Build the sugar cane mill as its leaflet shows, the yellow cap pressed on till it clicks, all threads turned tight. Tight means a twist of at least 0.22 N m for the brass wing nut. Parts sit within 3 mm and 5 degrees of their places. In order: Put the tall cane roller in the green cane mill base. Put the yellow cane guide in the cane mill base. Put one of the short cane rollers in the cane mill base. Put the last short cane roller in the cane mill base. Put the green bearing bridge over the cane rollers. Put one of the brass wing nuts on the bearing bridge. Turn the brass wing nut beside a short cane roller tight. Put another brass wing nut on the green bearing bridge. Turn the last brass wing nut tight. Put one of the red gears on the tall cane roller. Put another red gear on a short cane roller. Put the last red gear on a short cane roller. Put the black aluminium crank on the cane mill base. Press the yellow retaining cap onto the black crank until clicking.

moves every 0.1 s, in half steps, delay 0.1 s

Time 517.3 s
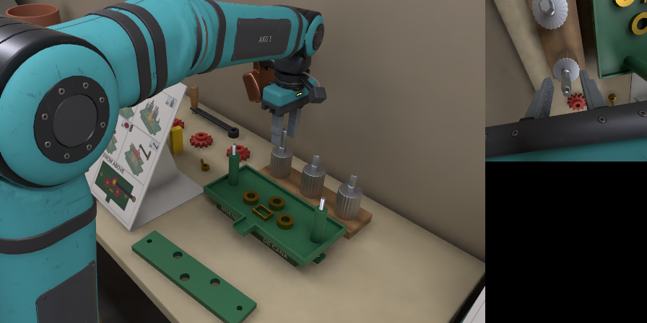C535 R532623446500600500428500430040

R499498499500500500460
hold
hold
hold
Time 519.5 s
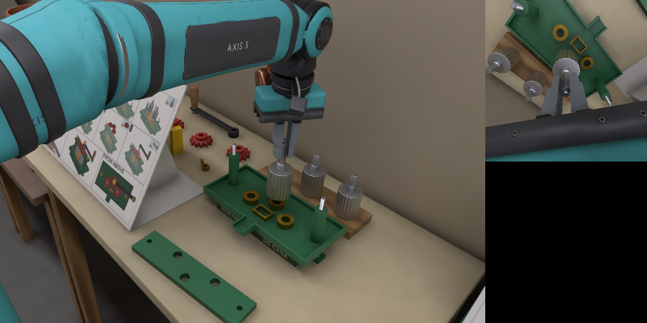C535 R528610412499600500403499476012

hold
R500502498
R500512498
R499522498
R499522498
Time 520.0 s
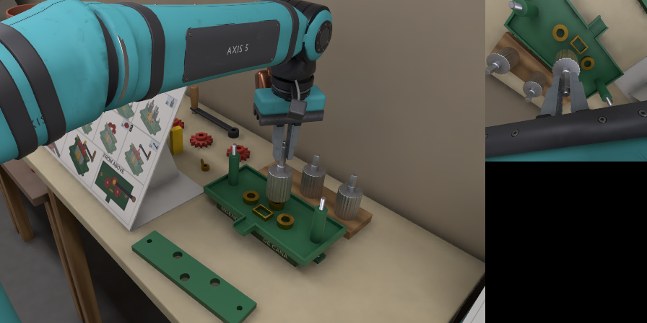C535 R528613412500600500403500476012

R499514498
R499504498
hold
R499494498
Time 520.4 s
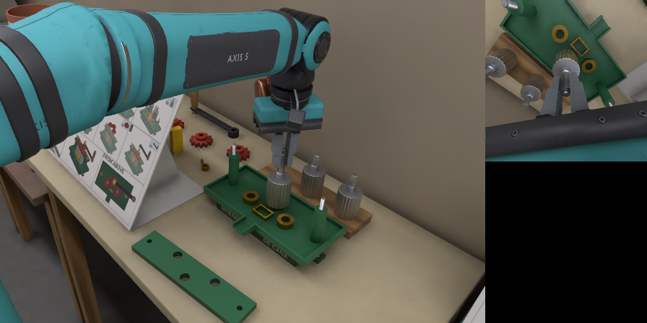C535 R528615412500600500403500476012

hold
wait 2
R499498498500500500518
hold
hold
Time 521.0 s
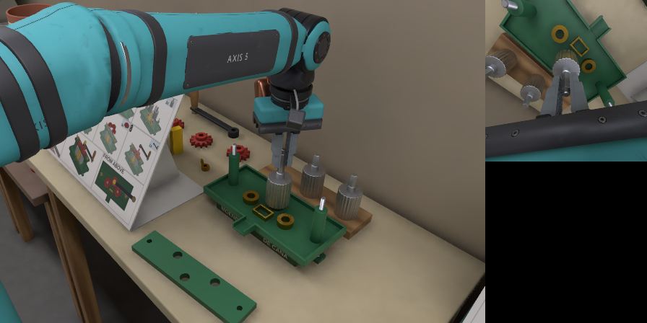C535 R528615411500600500403500476027

hold
hold
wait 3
R500480500
R498458500
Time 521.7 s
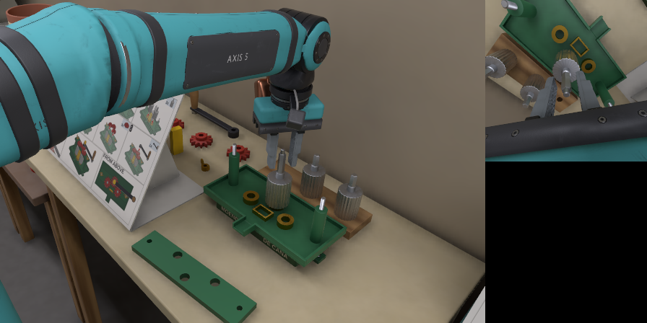C535 R528615411499600500403499476030

R497426505
R488410514500500500520
R472428545498500500500
R452462575494498499500
